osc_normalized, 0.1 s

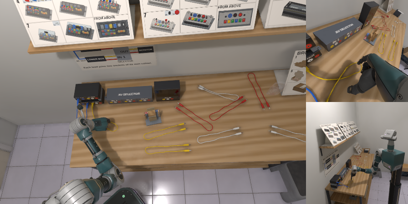R 430 -375 90, 30 8 -95, -41 -89 -21, 54, tips 15 0 125, 15 94 126, 6 43 75, -10 40 66, -21 39 60. Base. Camera -166 -430 1276, 37 -21 -91, -66 -75 -10

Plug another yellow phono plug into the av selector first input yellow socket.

[-0.001, -0.001, -0.021, -0.006, 0.000, -0.007, -0.13, 0.000, 0.000, 0.000, 0.000, 0.000, 0.000, 0.000, 0.000, 0.000, 0.000, 0.000, 0.000, 0.000, 0.000, 0.000, 0.000, 0.000, 0.000]
